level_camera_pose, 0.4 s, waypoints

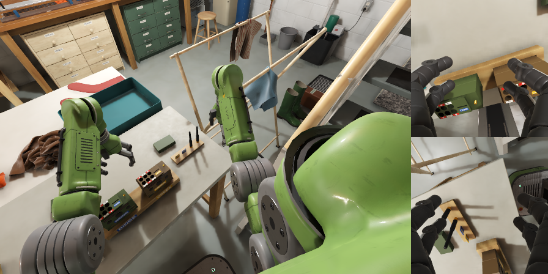R 65 601 498, 0 100 0, 38 0 -92, 100, tips 18 -58 147, 18 58 147, -18 58 147, -18 -58 147. L -317 601 348, -1 100 -1, 92 1 39, 71, tips 18 44 146, 18 -43 146, -18 -43 146, -18 44 146. Base. Camera 1619, 0 79 62, 100 0 0
R516650374500600500538500408100t500500500i500500500m500500500r500500500 L421650337499600499592501539071t500500500i500500500m500500500r500500500 B500500500

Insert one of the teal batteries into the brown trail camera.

R516650373500600500538500408100m500501500 L420650336500600500592500539072r500501500 B460525611
